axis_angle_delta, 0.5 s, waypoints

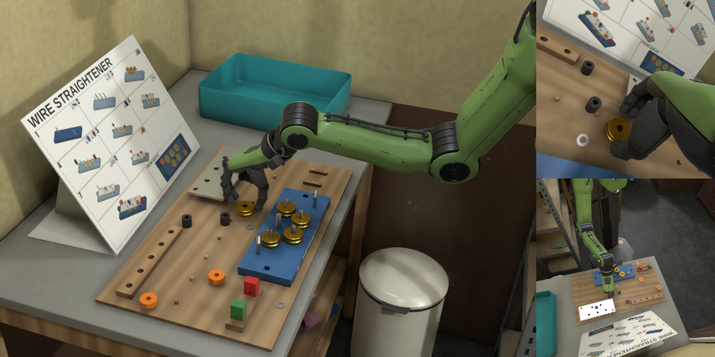R 553 -317 39, 0 0 -100, 88 -48 0, 45, tips 15 17 124, 24 77 126, 6 77 126, -10 40 66. Base. Camera 490 760 808, 1 -83 -55, -100 -3 2

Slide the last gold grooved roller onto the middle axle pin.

position: 0.0 0.0 -1.2; rotation: 0.21 0.16 0.96 0.6; gripper: 4.6; thumb: 0.0 0.0 0.0; index: 0.0 0.0 0.0; middle: 0.0 0.0 0.0; ring: 0.0 0.0 0.0
base: 0.0 0.0 0.0
